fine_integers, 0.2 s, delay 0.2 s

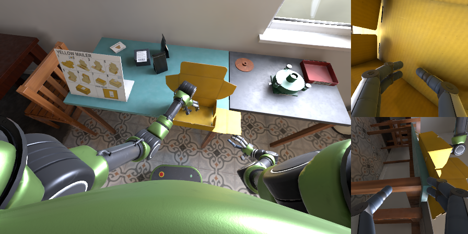R 376 -365 712, 59 80 -3, 2 3 100, 72, tips 0 -46 145, 12 44 147, -12 44 147. L 538 -91 809, 9 -51 -86, -12 85 -52, 26, tips 0 22 145, 12 -21 146, -12 -21 147. Base. Camera 89 1 1622, 43 2 -90, 5 -100 0
37587,-36475,71223,6227,18910,18314,7212,0,-4551,14546,1151,4388,14674,-1152,4353,14695,53847,-9078,80946,-2143,29648,-8248,2634,0,2220,14530,1151,-2125,14643,-1152,-2123,14660,0,0,0

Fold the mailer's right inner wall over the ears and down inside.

39960,-36808,71142,6307,18906,18240,7255,0,-4508,14546,1151,4406,14670,-1151,4387,14696,53732,-8954,79715,-2145,29652,-8275,5390,0,4899,14826,1152,-2161,14632,-1151,-2140,14659,1,-6,0
